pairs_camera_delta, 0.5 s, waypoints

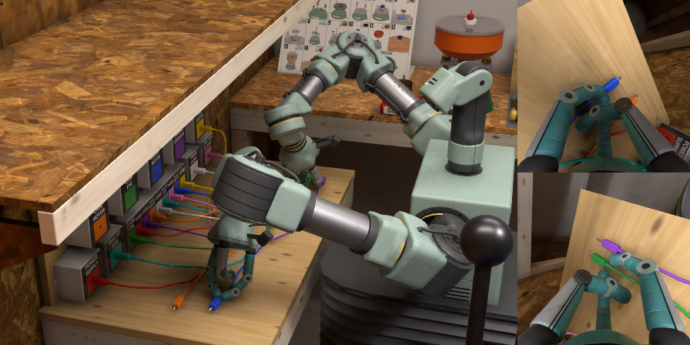R 123 9 1948, 28 51 81, -38 84 -39, 27, tips 0 28 103, 16 9 146, -16 9 146. L -71 226 1491, -22 97 -15, -31 -21 -93, 13, tips 0 -28 100, 6 -3 144, -7 -4 143. Base. Camera 846, -1 -91 -42

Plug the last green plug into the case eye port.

R: position x=+0 y=+3 z=+2 rotation rx=-0.2 ry=+0.0 rz=-0.2 grip=-27 index index_x=-14 index_y=-8 index_z=-7 middle middle_x=+16 middle_y=-8 middle_z=-7 | L: position x=+0 y=+0 z=+0 rotation rx=-0.5 ry=+0.2 rz=-0.4 grip=-13 thumb thumb_x=+0 thumb_y=+0 thumb_z=+0 index index_x=-9 index_y=+2 index_z=-4 middle middle_x=+9 middle_y=+0 middle_z=-5 | base forward=+0 left=+0 turn_left=+0.0
